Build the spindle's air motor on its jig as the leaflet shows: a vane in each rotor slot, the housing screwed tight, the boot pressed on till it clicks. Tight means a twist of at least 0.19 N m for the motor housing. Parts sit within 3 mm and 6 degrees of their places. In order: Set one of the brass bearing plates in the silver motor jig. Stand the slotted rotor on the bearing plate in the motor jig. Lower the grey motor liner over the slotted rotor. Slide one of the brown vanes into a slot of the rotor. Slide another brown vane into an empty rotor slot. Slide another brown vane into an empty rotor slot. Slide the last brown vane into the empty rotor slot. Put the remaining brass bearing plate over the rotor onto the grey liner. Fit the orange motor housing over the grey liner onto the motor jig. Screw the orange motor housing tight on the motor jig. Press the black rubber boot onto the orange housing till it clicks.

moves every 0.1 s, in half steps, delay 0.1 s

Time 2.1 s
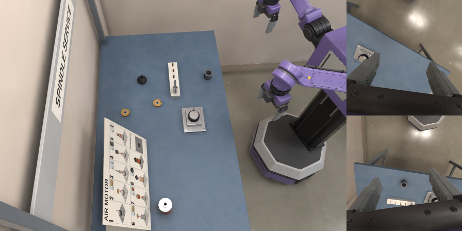C562 R606751506500600500542500409094e640739569 L596749395500600500541500409094e678712391

hold
B503500500
B512500499
B525500498
B537500497
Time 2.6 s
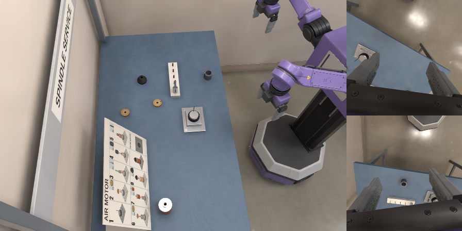C562 R604750505499600500542500409094e638739569 L594748394499600500541500409094e676712390

B547500496
B556500494
B561500494
B564500494
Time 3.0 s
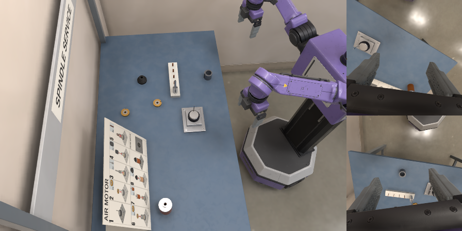C562 R584751497500600500540500409094e622739562 L572749386500600500540500408094e657712383

L500500500 B565499494
B563499493
B558500496
B551500497
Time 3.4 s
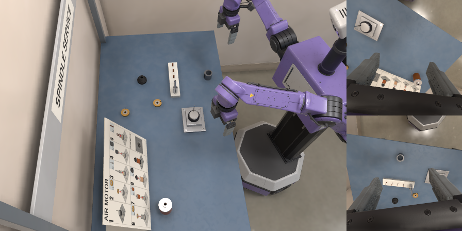C562 R559751489500600500539500408094e599739552 L545749378500600500538500408094e631712373

B541500496
B530500497
B518500499
B507500497
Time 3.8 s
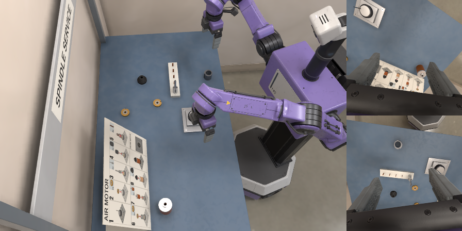C562 R544751483500600500538500407094e582739546 L530750372500600500538500407094e613713366

B501500486
B499500468
L502498504 B500500451
L496500506 B500500444
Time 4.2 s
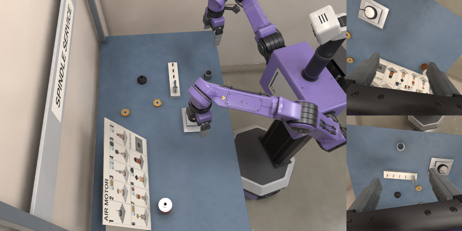C562 R548750489500600500532500405094e586739548 L526749380500600500532500405094e608712367

B500500447
B500500459
B500500477
hold
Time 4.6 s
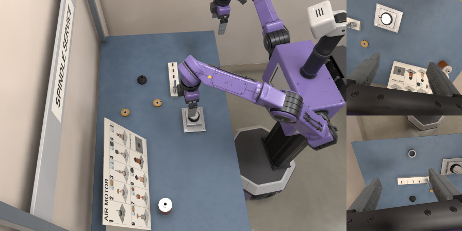C562 R556751505500600500518500402094e603739557 L519749400500600500518500402094e598713375

L501502493
hold
hold
L501498502
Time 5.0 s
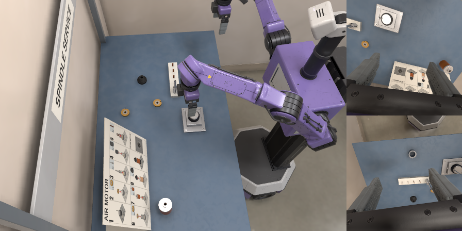C562 R556751504500600500518500402094e605739558 L519749399500600500518500402094e598712376

hold
hold
hold
hold
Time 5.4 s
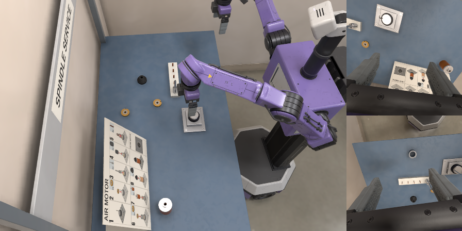C562 R557751505500600500518500402094e605739558 L519749399500600500518500402094e598712376

hold
R499498498 L501498497
R489494490 L502494486500496500500
R474492479 L503492465500490500500
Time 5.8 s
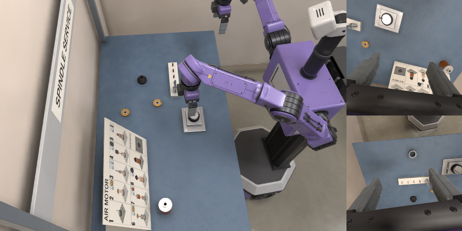C562 R556751505500600500518500402094e605739558 L519749399500600500518500402094e598712375

R451506463 L507510437500480500500
R431528449500500500470 L509534412500472500500
R418550439 L512558399500468500500
R414564437e428512466 L511570397500466500500
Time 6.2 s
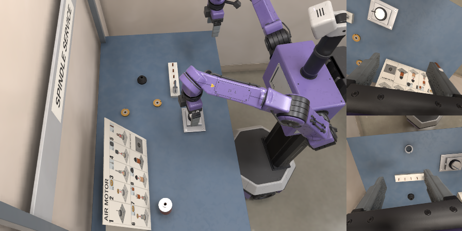C562 R547753498501600500518500402064e598736554 L521752387500600500531500405094e601709370

R415572439499498503500e430518465 L512578399500468500500
R419576441e431520462 L512580404500470500500
R421576442e436518459 L511584406500470500500
R421578442e436520455 L510588409500470500500
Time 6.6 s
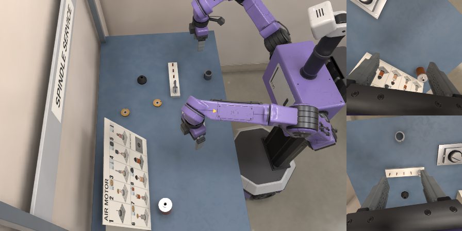C562 R532766486501600501519501402064e585737547 L523767369500600500550500413094e606707360

R421580442e440524453 L510592415500472500500
R421582442e441528451 L509594422500476500500
R423584446 L507584441500482500500
R425586445499498503500 L504568463498488501500
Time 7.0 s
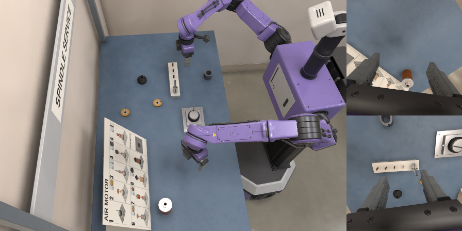C562 R515782474501600500519500402064e571743535 L525786352500600501565501424094e606709351

R426586447 L502540481
R428588448e453540438 L502518495
R429588450e456544435
R429592450e457550429
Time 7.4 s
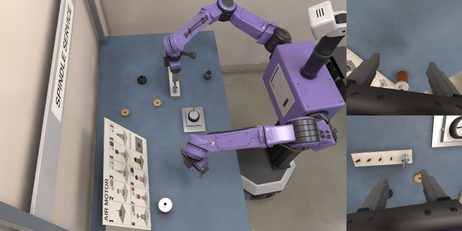C562 R504797466501600501520500402064e564747526 L525791350499600500567500425094e605710351

R430592451e461548423
R433594452e466554419
R436596455
R443596459499498503500
